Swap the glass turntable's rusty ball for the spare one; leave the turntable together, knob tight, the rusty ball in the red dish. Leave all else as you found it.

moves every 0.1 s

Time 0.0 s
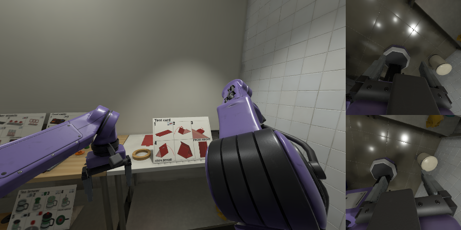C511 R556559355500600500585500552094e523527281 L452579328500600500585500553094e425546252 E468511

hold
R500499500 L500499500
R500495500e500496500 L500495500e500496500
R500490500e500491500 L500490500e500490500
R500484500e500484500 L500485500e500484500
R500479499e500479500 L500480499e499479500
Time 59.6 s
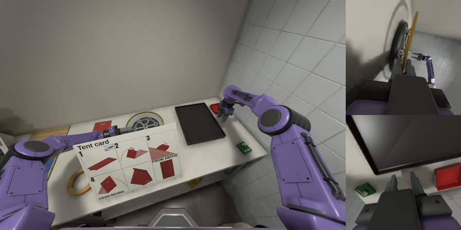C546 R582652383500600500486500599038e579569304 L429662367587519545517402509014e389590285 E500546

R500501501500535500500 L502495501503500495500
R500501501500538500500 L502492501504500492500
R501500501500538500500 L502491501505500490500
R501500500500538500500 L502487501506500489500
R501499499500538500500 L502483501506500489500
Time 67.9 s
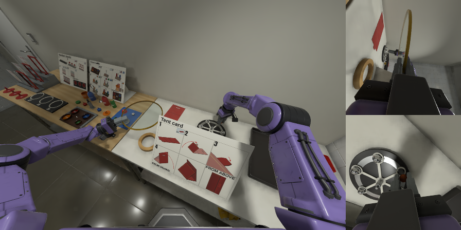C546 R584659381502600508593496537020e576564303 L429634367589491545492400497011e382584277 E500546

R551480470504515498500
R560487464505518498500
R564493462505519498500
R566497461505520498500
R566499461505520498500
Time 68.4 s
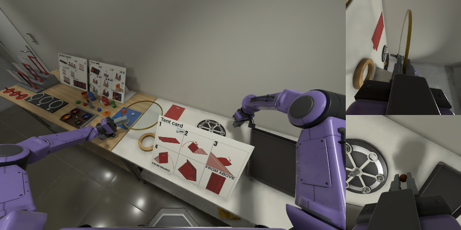C546 R607654369507599514599492513020e586550295 L429634367589491545492400497011e382584278 E500546

R566499461506520498500
R566499461506520498500
R566499460506520498500
R567499460505520498500
R567499460505520498500
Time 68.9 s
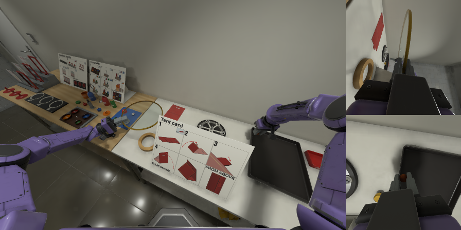C546 R633654353514597519598489485020e597545287 L429634367589491545492400497011e382584278 E500546

R567499461505520498500
R566499460506521498500
R566499460506521497500
R566499460506520497500
R567499461506520497500
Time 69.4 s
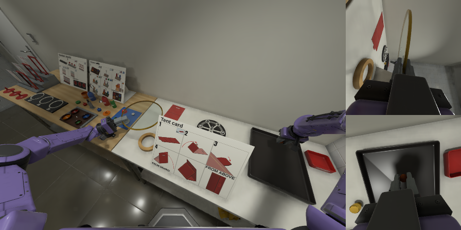C546 R660653338522595521589489457020e607545279 L429634367589491545492400497011e382584278 E500546

R567499460505520498500
R567499460505520498500
R565500461505520498500
R563502462506519498500
R557505465505517497500
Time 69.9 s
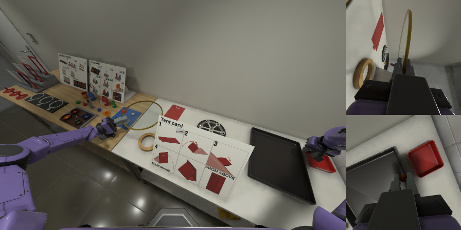C546 R687653323530593521574491433020e617551271 L429634367589491545492400497011e381584278 E500546

R551507469505515497500
R538508476503512498500
R527506483502508499500
R515504491501505499500
hold
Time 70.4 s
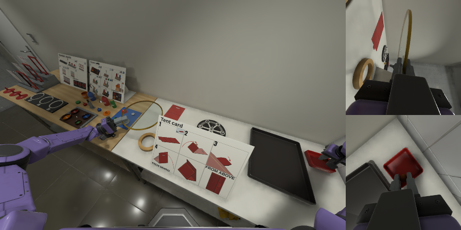C546 R702656314535592520562493422020e622560268 L429634367589491545492400497011e381584278 E500546

hold
hold
hold
R500500498
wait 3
R502503501
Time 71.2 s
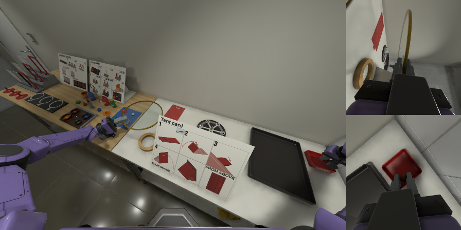C546 R703656314536591520561493421020e623560268 L429634367589491545492400497011e382584278 E500546

R504509503
R508517506
R511524508
R511526507
R509525504501500500500
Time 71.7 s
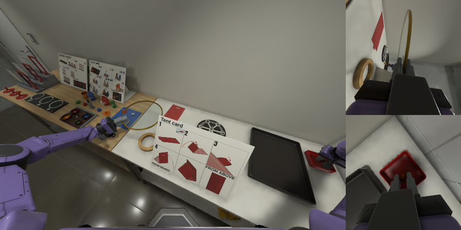C546 R706664316536591519561493421020e624570269 L429634367589491545492400497011e381584277 E500546

R506518502
R503511500501500500518
R501505500
hold
hold
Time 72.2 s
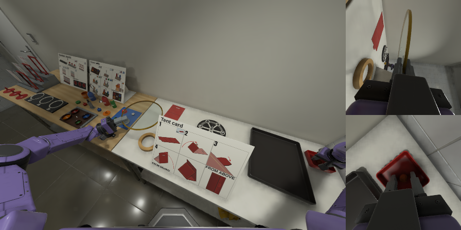C546 R707668317536591520561493421038e624576270 L429634367589491545492400497011e382584278 E500546

hold
hold
R498495498
R496489497
R491479493
R486471486499500501500
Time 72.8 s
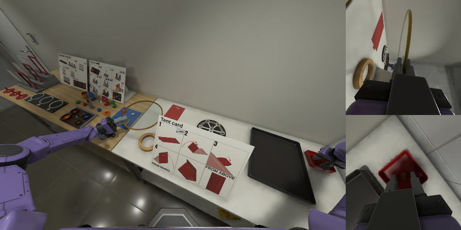C546 R705665316536591520561493421038e624572269 L429634367589491545492400497011e381584277 E500546

R481465474498501502500
R476465461497501504500
R471470448495502506500
R468479439494503508500
R465488433493504509500
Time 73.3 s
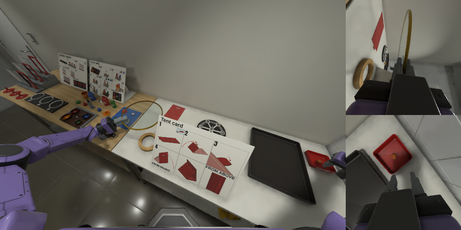C546 R695653299530594515560493421038e621550262 L429634367589491545492400497011e382584278 E500546

R463495431492504510500
R462499430492504510500
R462501430491503511500
R461502430491503511500e488478490
R461501430491503511500e486481499
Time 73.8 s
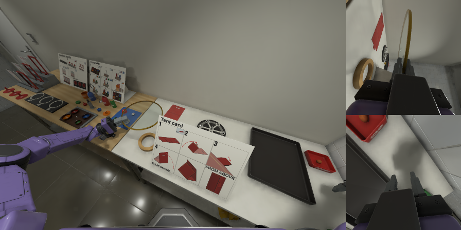C546 R680652272518598503558492419038e617537254 L429634367589491545492400497011e382584278 E500546

R462501430492504510500e485485506
R463500432492504510500e487488506
R466500437493503509500e490492506
R470500444494502508500e493494503
R477500456495502506500e495496503
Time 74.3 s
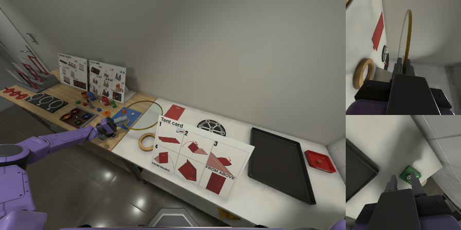C546 R667652247506600493555491417038e612532255 L429634367589491545492400497011e382584278 E500546

R484500469e497498503
R491500482498501502500e498500505
Re499501506
hold
hold
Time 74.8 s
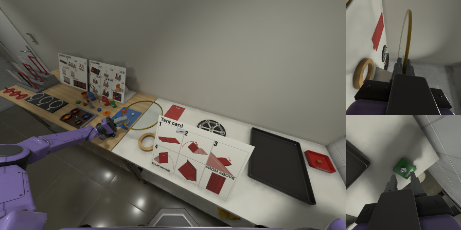C546 R664653241504600491554490417038e611531256 L429634367589491545492400497011e382584278 E500546

R500500499
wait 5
R500501499
hold
hold
hold
R500504499
